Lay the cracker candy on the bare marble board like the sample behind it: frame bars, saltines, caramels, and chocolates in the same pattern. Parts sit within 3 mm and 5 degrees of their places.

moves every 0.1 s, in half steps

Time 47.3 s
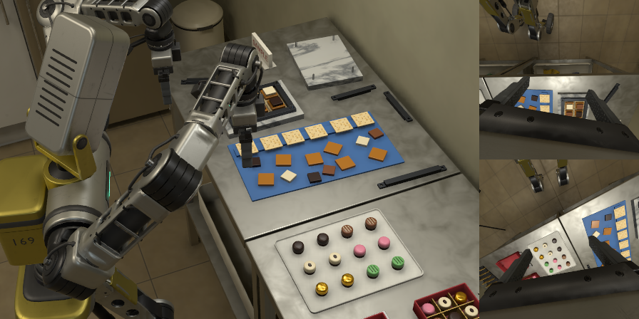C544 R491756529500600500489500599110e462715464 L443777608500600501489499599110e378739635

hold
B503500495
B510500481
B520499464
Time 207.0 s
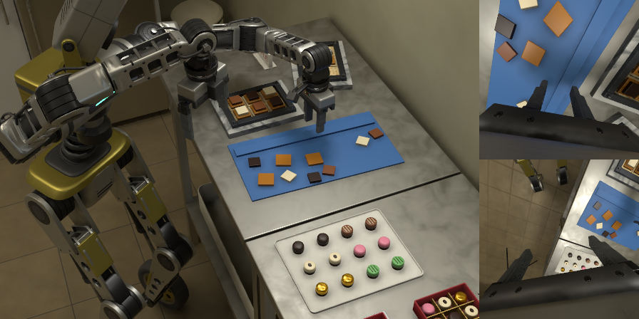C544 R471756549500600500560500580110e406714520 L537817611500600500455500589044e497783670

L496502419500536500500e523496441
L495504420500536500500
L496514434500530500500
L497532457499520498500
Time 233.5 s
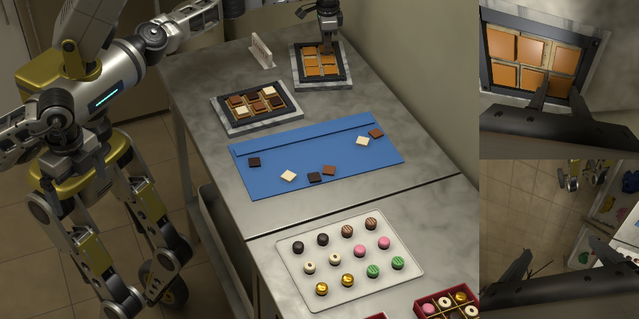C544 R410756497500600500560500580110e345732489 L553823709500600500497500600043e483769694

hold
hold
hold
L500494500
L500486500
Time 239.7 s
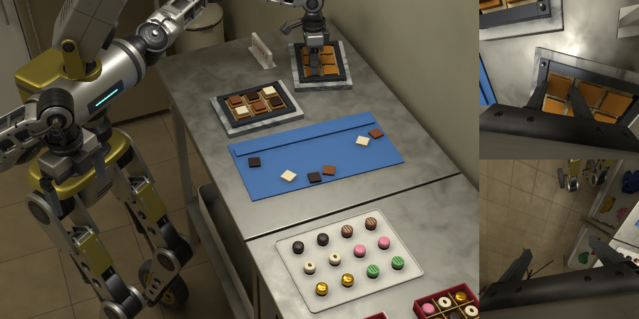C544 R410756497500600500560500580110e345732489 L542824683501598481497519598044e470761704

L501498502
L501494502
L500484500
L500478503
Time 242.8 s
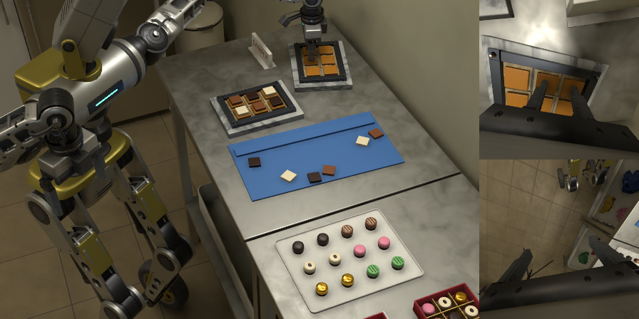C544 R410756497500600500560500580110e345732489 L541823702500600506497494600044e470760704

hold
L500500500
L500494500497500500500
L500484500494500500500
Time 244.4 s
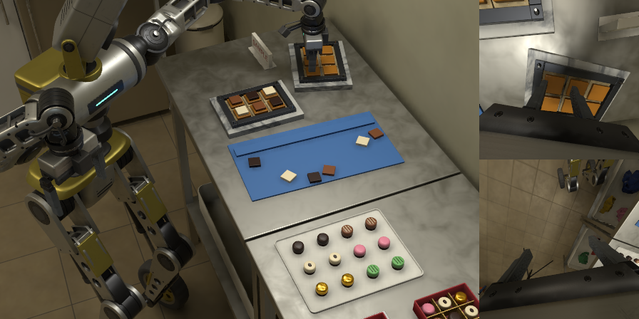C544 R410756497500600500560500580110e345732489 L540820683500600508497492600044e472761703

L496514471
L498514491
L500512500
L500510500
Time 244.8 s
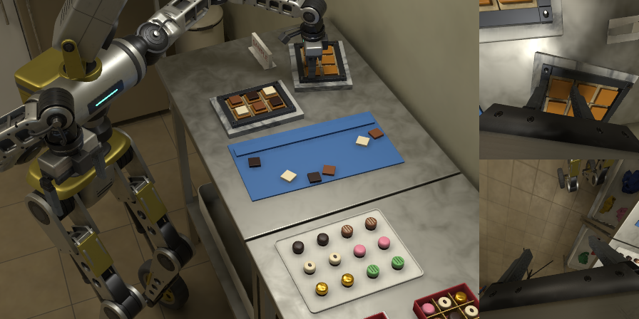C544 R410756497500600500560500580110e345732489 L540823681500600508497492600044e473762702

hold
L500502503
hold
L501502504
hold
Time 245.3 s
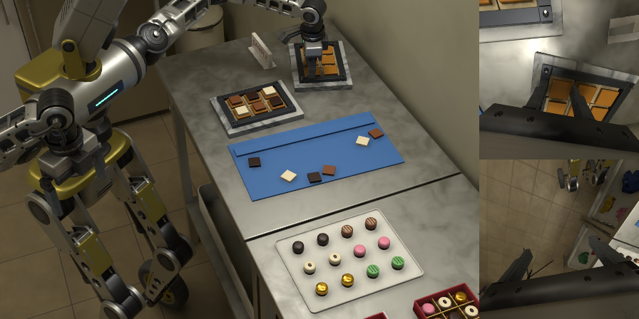C544 R410756497500600500560500580110e345732489 L540823681500600508497492600045e473762702

hold
L500498503
L500494503
L503484500497500500500
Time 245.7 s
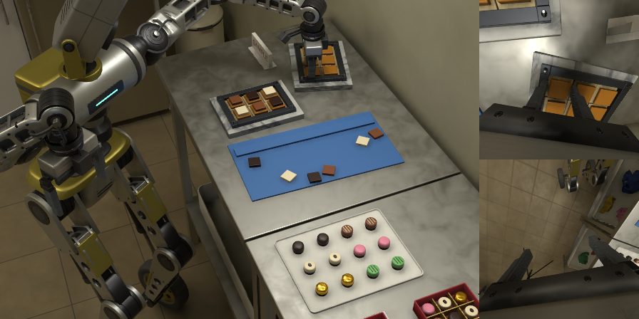C544 R410756497500600500560500580110e345732489 L540823682500600508497492600044e472762703

L506480498492500499500
L503486497492500499500
L502494499
hold
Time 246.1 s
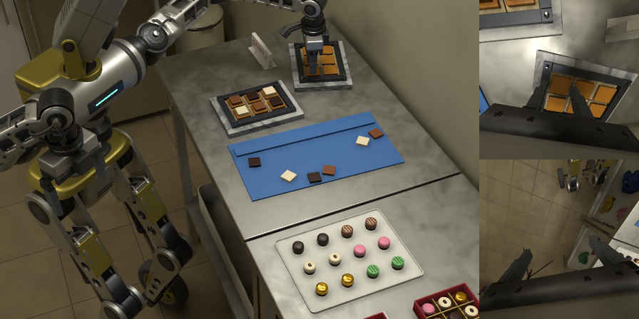C544 R410756497500600500560500580110e345732489 L540820682500600504497496600044e472761703

hold
hold
L511490482499496498496
L524482461499492496500
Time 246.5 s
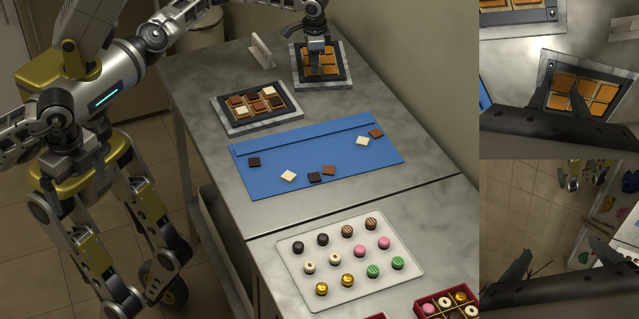C544 R410756497500600500560500580110e345732489 L542818679501600503495497600040e473762702

L539488438502488493497
L550496420502484490500
L555500410499480490500
L555500410499480490500e557532440
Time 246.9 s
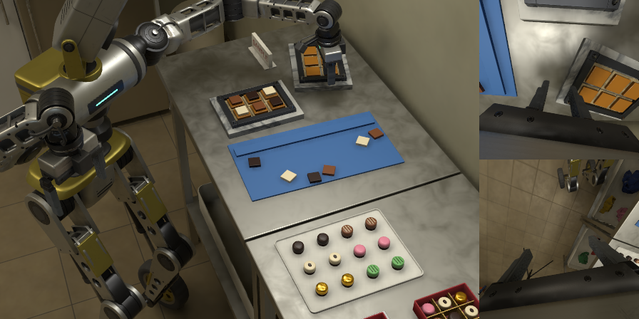C544 R410756497500600500560500580110e345732489 L551817664506600504484497599038e484771693

L553500412501482489500e554524435
L555496410501482489500
L553500412502482490500
L555500413504482489500
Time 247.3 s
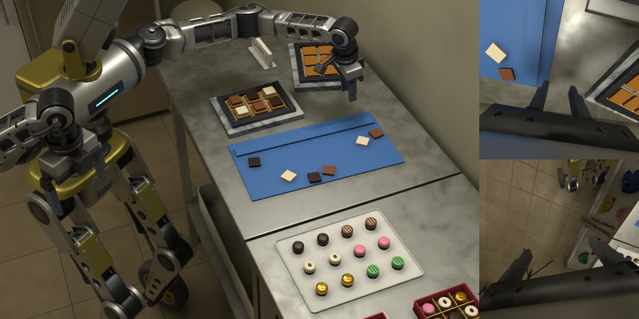C544 R410756497500600500560500580110e345732489 L565817641514599507468498595038e495776677

L555500413502482487500
L555500413502482487500
L553504415502482490500
L548510421502484490500
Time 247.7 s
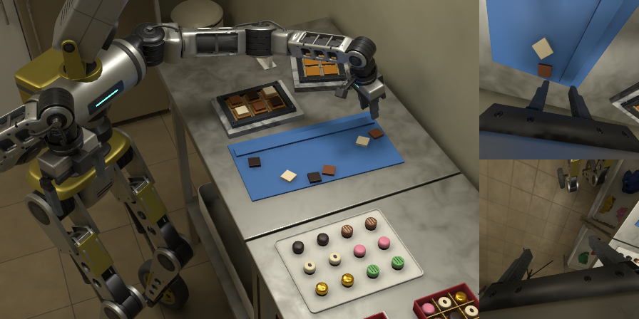C544 R410756497500600500560500580110e345732489 L575817625520598510456499590038e503776654

L534526447502490493500
L517538474502494496500
L508530493
hold
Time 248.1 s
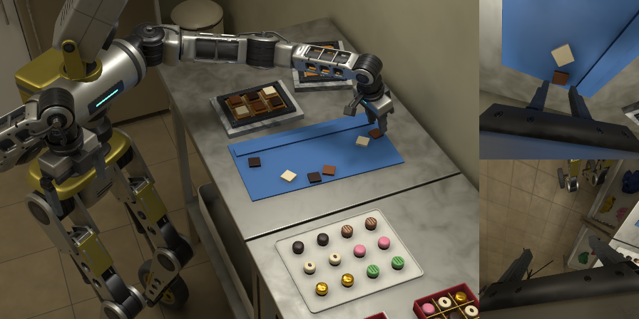C544 R410756497500600500559500580110e345732489 L580823617522597513451500587038e504777643

L501504502
hold
hold
L500500500
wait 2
L500508500
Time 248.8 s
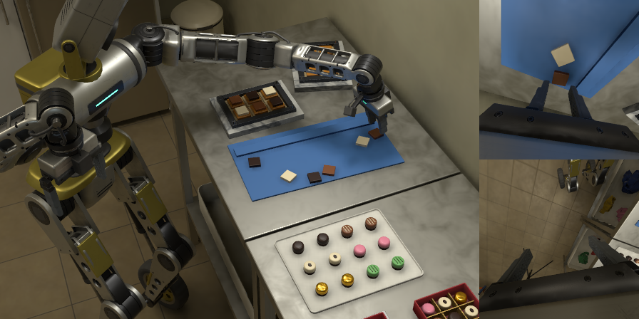C544 R410756497500600500560500580110e345732489 L580824617522597513451500587038e504777643

L500518500500502500500
L500524500
L500520500
L500514500
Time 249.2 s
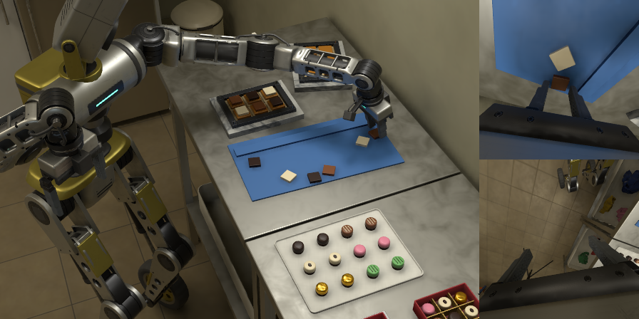C544 R410756497500600500560500580110e345732489 L580828617523597513452500588038e504779643

L500508500
hold
hold
hold
L500500500500500500496
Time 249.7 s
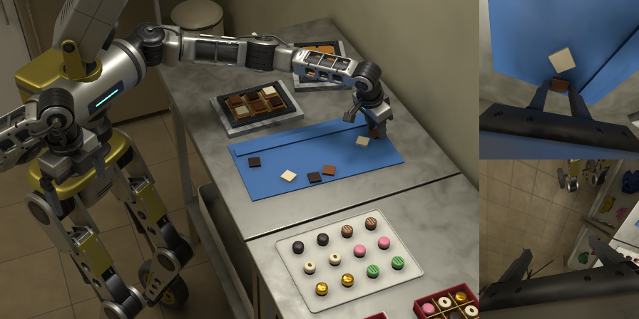C544 R410756497500600500560500580110e345732489 L580829617522597513452500588038e504779643

hold
L500500500500500500496
hold
L500500500500500500496
hold
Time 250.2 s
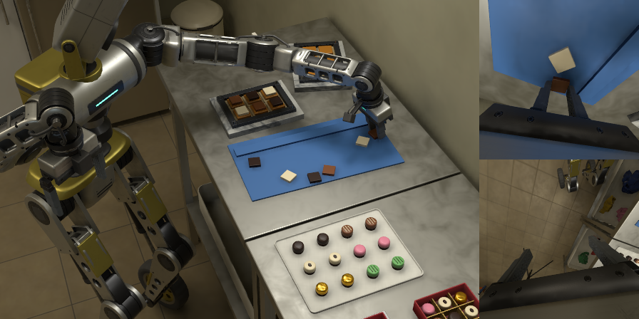C544 R410756497500600500560500580110e345732489 L580829617522597513452500588030e504779643

L500494500
L500482500
L497464503
L495446507500502500500
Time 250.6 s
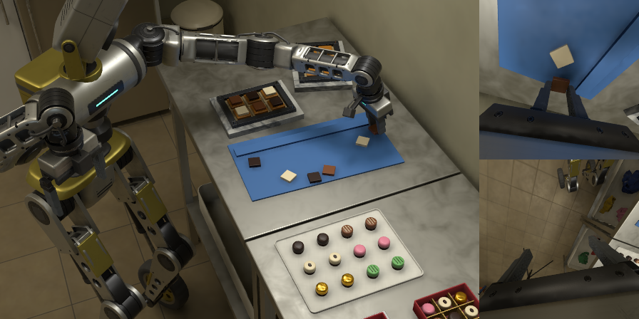C544 R410756497500600500560500580110e345732489 L580823617523597513452500588030e504778644

L485444529500506500500
L467462557500512500500e487494595
L454484582500516500500
L448496590498518501500
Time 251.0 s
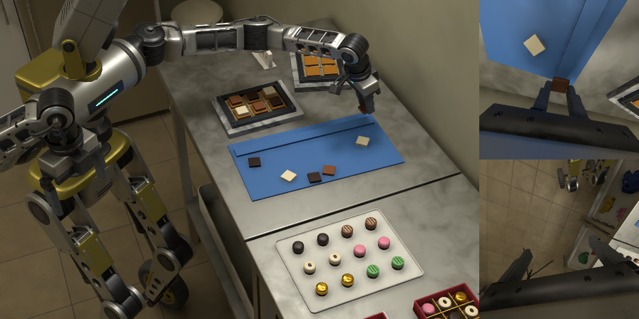C544 R410756497500600500559500580110e345732489 L572816631525596510461500592030e501777661

L446500591498518501500
L446500594500518503500
L446500594500520503500
L448502593500520500500
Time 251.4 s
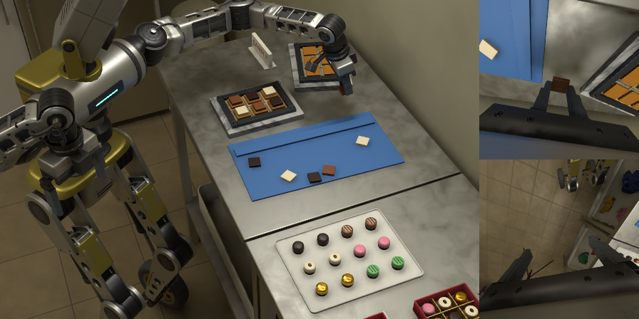C544 R410756497500600500560500580110e345732489 L561816651525597506475500597030e490774685

L446502591500518500500
L446500591498518501500
L448500590498518501500
L448500590500518500500
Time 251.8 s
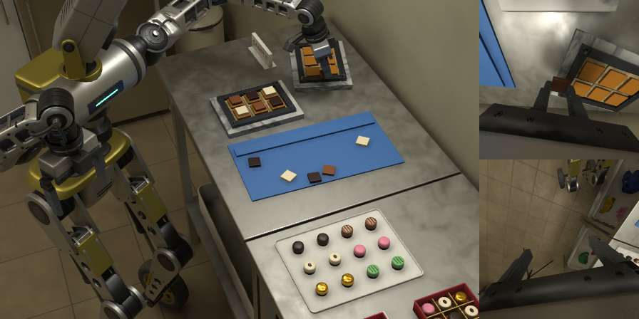C544 R410756497500600500560500580110e345732489 L549816671526597502489501599030e473762702

L454506579500516500500
L466514561500512500500e453474522
L480522538501508502500
L492522515
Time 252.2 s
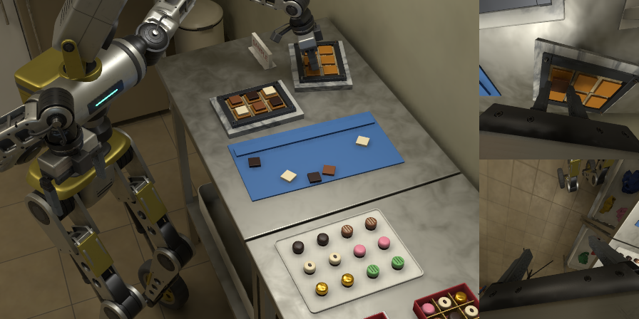C544 R410756497500600500560500580110e345732489 L543820683526597501497500600030e462755708

L498518504
L500512500
L500508500
L500506500
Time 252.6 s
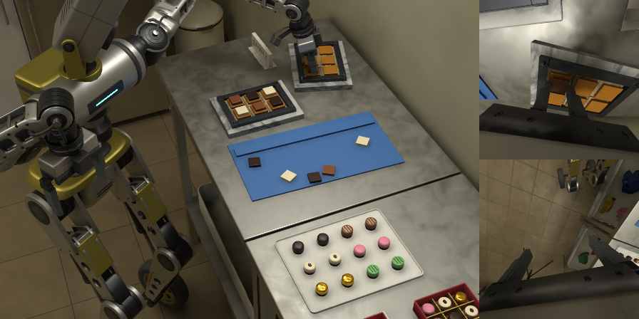C544 R410756497500600500560500580110e345732489 L542822683526597501497500600030e462755708

hold
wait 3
L502500499500500500510
L500500500500500500509
L500500500
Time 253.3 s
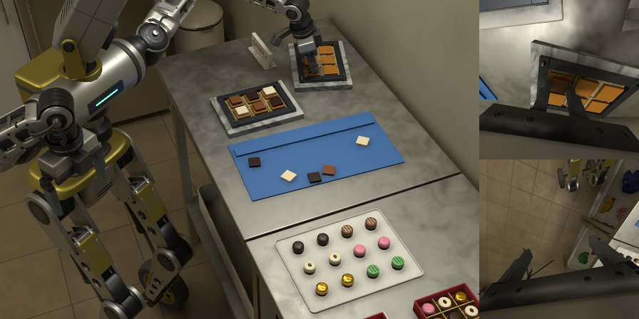C544 R410756497500600500560500580110e345732489 L543822683526597501497500600030e462755708

hold
hold
hold
L500494500
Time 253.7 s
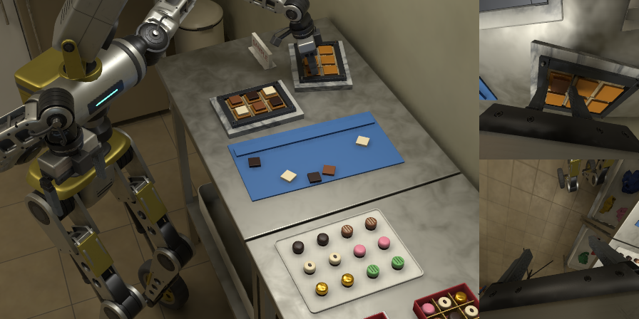C544 R410756497500600500560500580110e345732489 L542822683526597501497500600039e462755708

L500482500
L505476485500502500500
L514476459500506503500
L525484431501512507500
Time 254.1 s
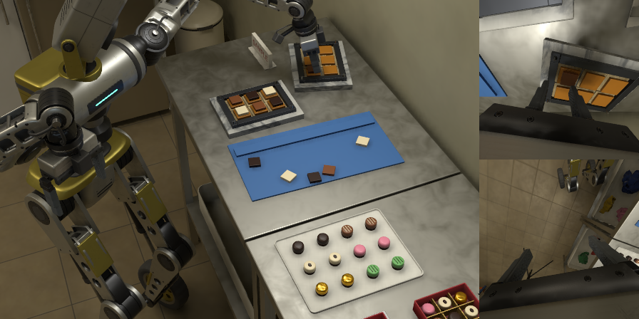C544 R410756497500600500560500580110e345732489 L545817677524597500500500600039e464756707

L532494414501516510500
L536500403501516510500
L536500401501516510500
L536502401501516510500
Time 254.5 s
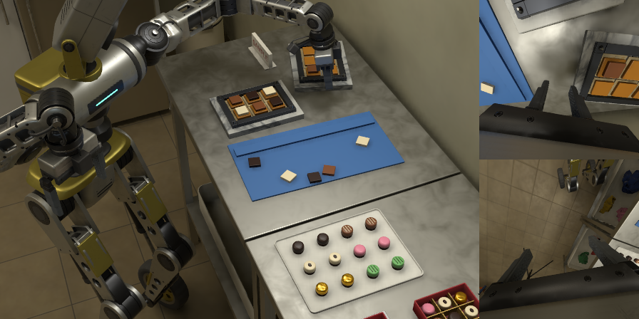C544 R410756497500600500560500580110e345732489 L552817656516599498513500599039e480768697

L536502401501516510500
L536502401502516509500
L536500403502516509500
L536500403502516509500e554506398
